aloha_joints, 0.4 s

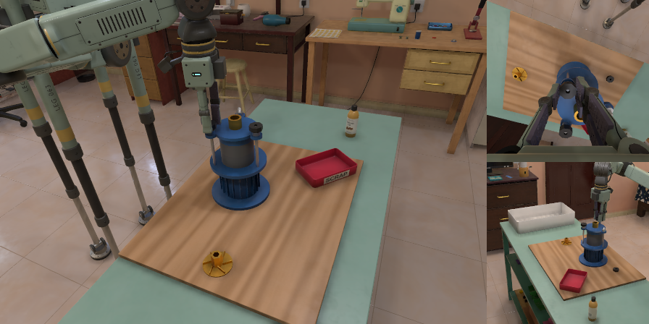R joints 63 101 -73 122 -72 98 -152, 611 -3 233, 0 0 -100, -56 83 0, 27. Torso joints 573. Base. Camera 1096 -421 572, -56 59 -58, 76 65 -6
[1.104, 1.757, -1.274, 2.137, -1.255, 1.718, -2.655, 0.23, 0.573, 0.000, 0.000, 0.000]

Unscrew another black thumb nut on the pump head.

[1.104, 1.758, -1.273, 2.137, -1.253, 1.719, -2.653, 0.31, 0.573, 0.000, 0.000, 0.000]
